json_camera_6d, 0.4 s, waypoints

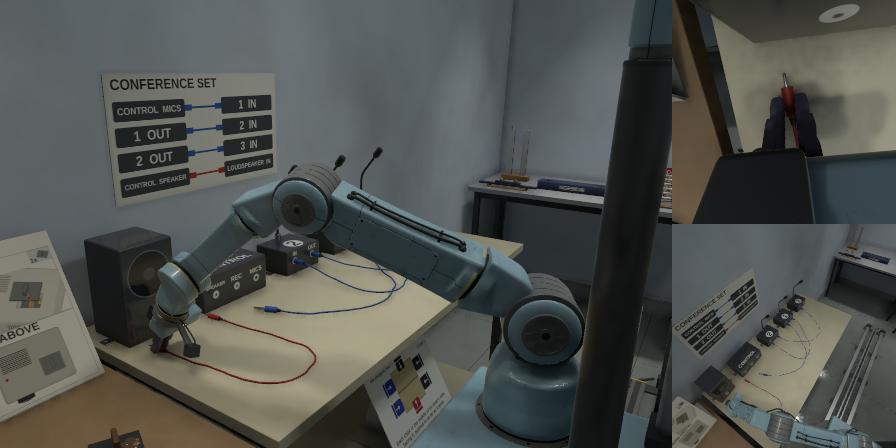R -371 254 1115, -42 78 46, 49 -23 84, 11. Base. Camera 568, 0 -96 -27
{"arm": {"position": [-0.371, 0.254, 1.115], "rotation": [-0.762, -0.581, 0.285, 0.492, -0.234, 0.839], "gripper": 0.011}, "base": [0.000, 0.000, 0.000]}

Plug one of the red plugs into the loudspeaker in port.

{"arm": {"position": [-0.371, 0.248, 1.114], "rotation": [-0.762, -0.581, 0.285, 0.492, -0.234, 0.839], "gripper": 0.000}, "base": [0.000, 0.000, 0.000]}
